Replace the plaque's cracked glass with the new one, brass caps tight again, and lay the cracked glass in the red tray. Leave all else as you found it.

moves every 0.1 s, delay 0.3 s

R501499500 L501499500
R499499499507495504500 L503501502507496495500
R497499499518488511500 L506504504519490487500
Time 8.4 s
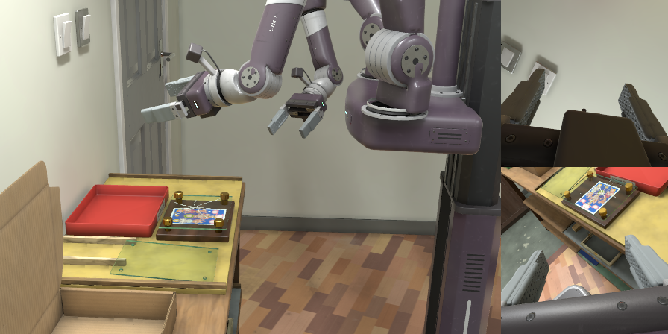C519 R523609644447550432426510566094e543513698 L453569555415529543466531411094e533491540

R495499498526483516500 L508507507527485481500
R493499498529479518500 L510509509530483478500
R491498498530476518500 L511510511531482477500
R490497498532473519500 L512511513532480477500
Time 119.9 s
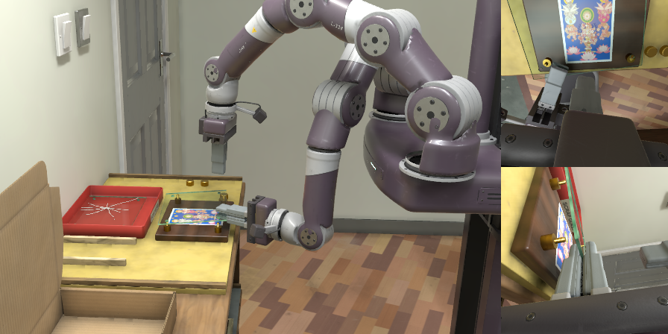C519 R483637579412500548500400501006e546570562 L483617590495600503527498596000e530520553

R501498500
hold
hold
hold
hold
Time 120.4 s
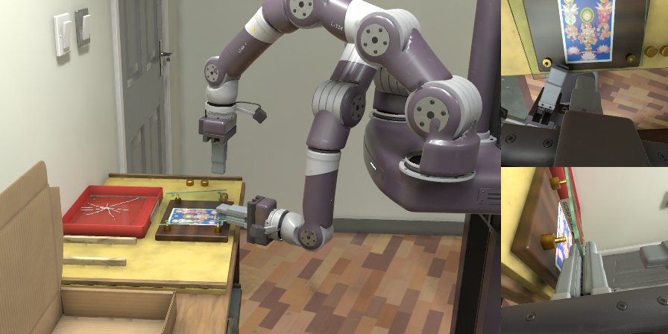C519 R483637579412500548500400501006e546570562 L483617590495600503527498596000e530520553

R501499500500500500510
R501499500500500500504
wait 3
R500499500500500501490
hold
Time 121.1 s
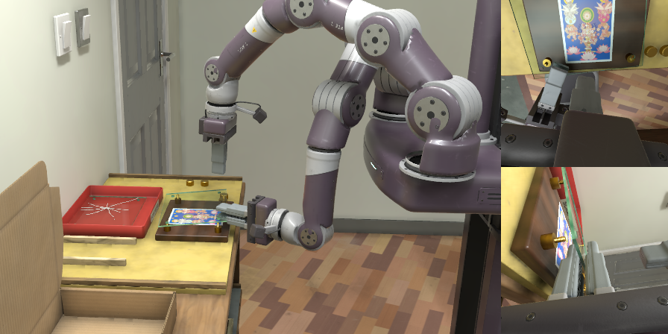C519 R483637579412500548500400501010e546570562 L483617590495600503527498596000e530520553

hold
hold
hold
hold
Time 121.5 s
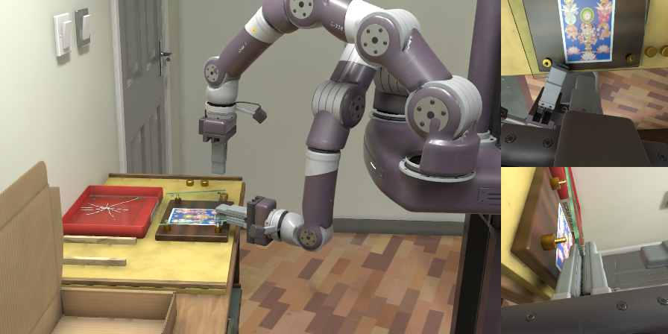C519 R482637579412500548501400501006e546570562 L483617590495600503527498596000e530520553

hold
hold
R502498500
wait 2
R501498499
hold
R501498500501500501500
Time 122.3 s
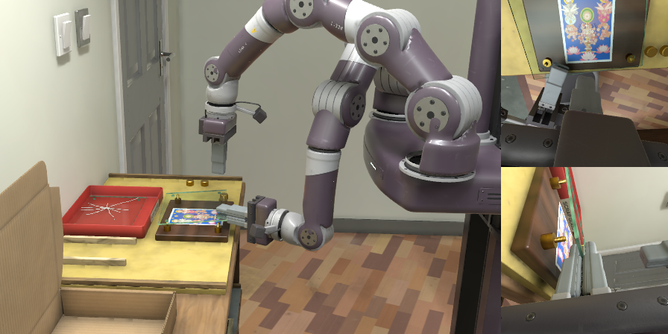C519 R483637579412500548500400501006e546570562 L483617590495600503527498596000e530520553

R501496500502500503500
R501495500503501505500
R501497501502502505500
R502500502501504502500
R502500502501505501500
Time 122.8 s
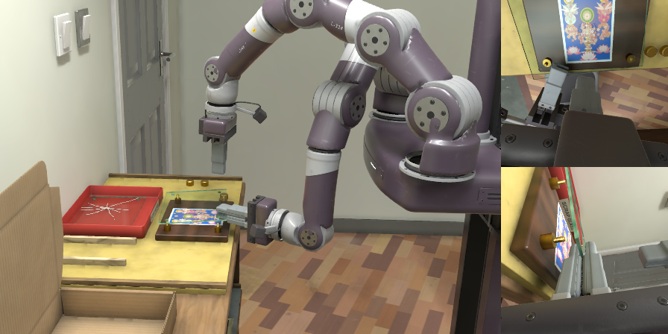C519 R483636579412498548502400500006e546571562 L483617590495600503527498596000e530520553

R502500501501504501500
R501500500500502501500
R501499500
hold
